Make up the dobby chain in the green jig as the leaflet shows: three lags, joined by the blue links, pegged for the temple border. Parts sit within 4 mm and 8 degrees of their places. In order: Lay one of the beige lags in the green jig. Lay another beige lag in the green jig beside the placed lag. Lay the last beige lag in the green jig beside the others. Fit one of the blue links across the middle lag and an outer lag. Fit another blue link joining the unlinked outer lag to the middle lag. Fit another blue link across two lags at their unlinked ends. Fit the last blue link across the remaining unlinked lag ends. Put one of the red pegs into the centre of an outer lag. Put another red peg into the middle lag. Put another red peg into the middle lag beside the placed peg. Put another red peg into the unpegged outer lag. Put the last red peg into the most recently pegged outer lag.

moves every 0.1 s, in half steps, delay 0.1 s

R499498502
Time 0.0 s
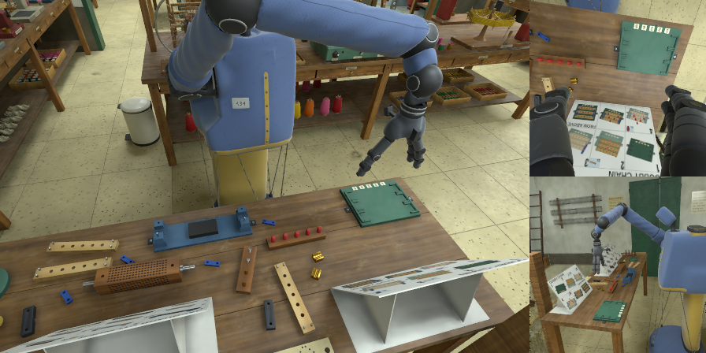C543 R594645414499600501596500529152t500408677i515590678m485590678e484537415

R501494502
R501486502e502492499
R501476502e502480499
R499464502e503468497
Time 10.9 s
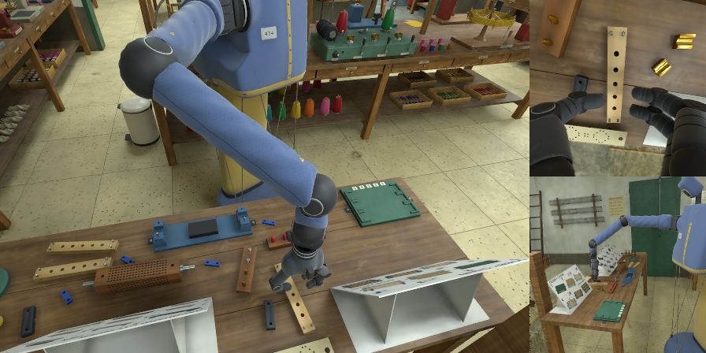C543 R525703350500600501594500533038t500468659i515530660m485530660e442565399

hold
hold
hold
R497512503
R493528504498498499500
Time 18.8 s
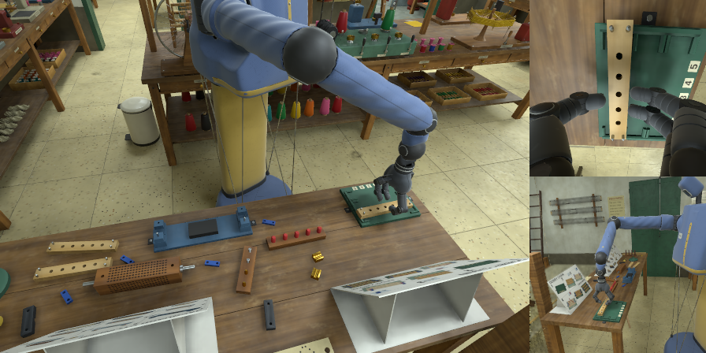C543 R616708432500600500479500598036t500470658i515529660m485528660e524564416

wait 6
R499498502
R498498501
hold
hold
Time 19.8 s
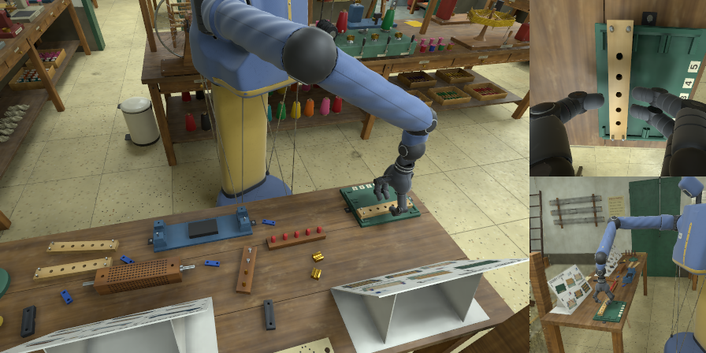C543 R616708432500600500479500598039t500468659i515530660m485530660e524564416

R501498504
R500504506499496502500
R498510506499490502500
R498516506499492502500
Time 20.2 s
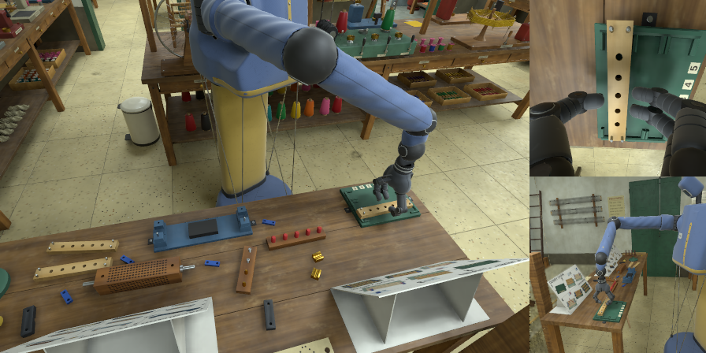C543 R616709432499600500477500597039t500468659i515530660m485530660e525564416

R501518504499496502500
R501512504
hold
hold
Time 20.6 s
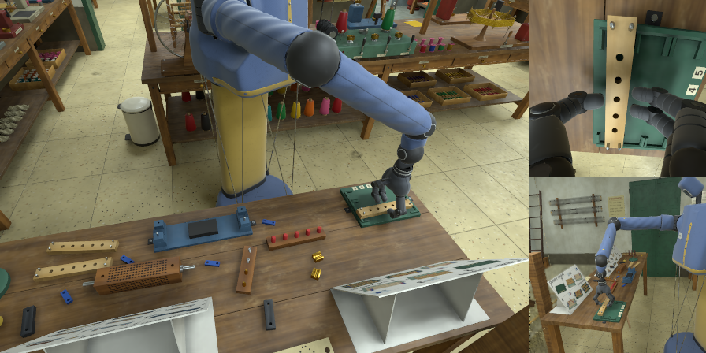C543 R616713432498600500474499596039t500468659i515530660m485530660e526566417

Rt500506500i500496500m500496500
Rt500507500i500495500m500495500
Ri500495500m500495500
Rt500498500i500495500m500495500
Ri500499500m500499500
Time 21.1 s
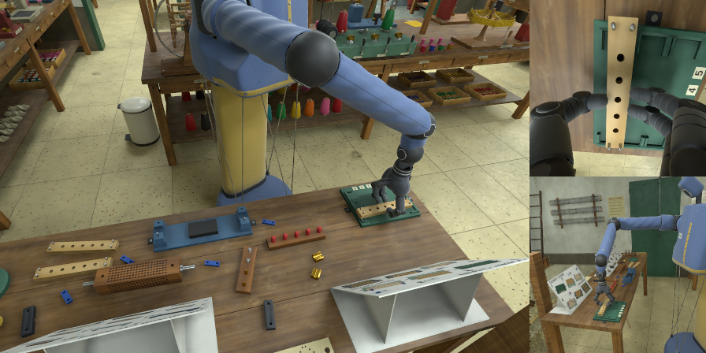C543 R616712432499600500474500596029t500474659i515526660m485526660e526566417

Rt500500499
R501496502t500502499i500499499m500499499
R501490502t500504499i500497499m500497499
R499482502t500504499
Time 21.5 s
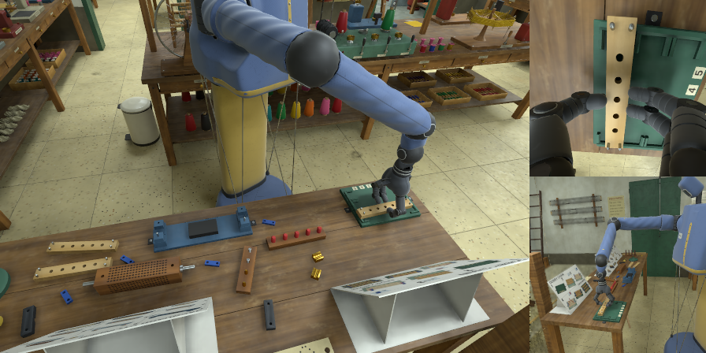C543 R616712432499600500474499596029t500473658i515524660m485524660e526566417

R499484502i500496499m500496499
Rt500505498
Ri500495498m500495498
Rt500506497
